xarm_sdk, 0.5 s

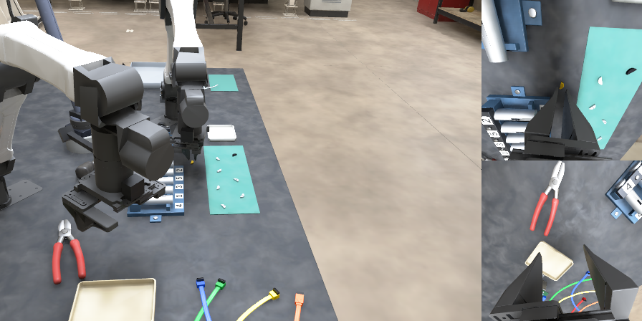R 400 -297 121, -9 4 -100, 1 100 4, 75. L 287 98 24, 0 0 -100, 86 51 0, 14. Camera 926 -707 588, -46 74 -49, 84 55 5
right.set_servo_cartesian([399.5, -296.8, 120.9, 177.9, -5.3, 179.6])
right.set_gripper_position(850)
left.set_servo_cartesian([287.5, 97.6, 24.3, -179.9, 0.2, 120.6])
left.set_gripper_position(158)

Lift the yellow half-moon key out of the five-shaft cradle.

left.set_servo_cartesian([287.6, 98.5, 12.6, -179.8, -0.3, 120.7])
